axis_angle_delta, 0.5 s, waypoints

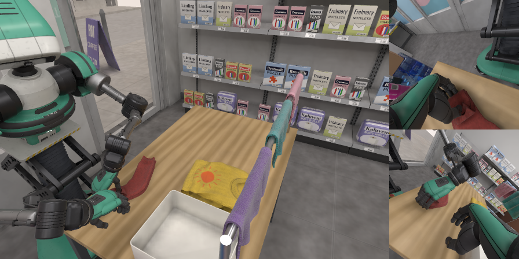R 585 -175 98, -1 17 -98, -9 98 18, 35, tips 15 22 124, 21 72 125, 4 72 125, -13 72 121, -27 75 110. L 467 -71 19, 11 19 -98, 52 83 22, 28, tips 16 -27 124, 21 -69 125, 4 -71 125, -12 -68 122, -28 -70 109. Base. Camera 1003 -428 666, -40 74 -55, 88 47 -2

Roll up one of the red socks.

right position: 0.0 0.0 0.0; gripper: 3.5; thumb: 0.0 0.0 0.0; index: 0.0 -0.1 0.0; middle: 0.0 -0.1 0.0; ring: 0.0 -0.1 0.0; little: 0.0 0.0 0.0
left position: 0.2 0.3 -0.1; rotation: 0.89 -0.46 0.01 2.6; gripper: 1.4; thumb: 0.0 -1.0 -0.2; index: 0.0 0.6 -0.1; middle: 0.0 0.5 -0.1; ring: 0.0 0.4 0.0; little: 0.0 0.4 0.0
base: 0.0 0.0 0.0
